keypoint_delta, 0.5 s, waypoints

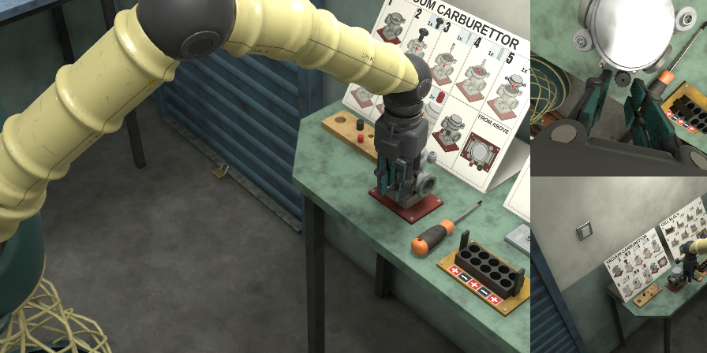R 195 952 1072, 0 100 0, 83 0 -56, 30. Camera 1051, -3 65 76, 100 5 0

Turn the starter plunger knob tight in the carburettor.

R510501498519500473478500525
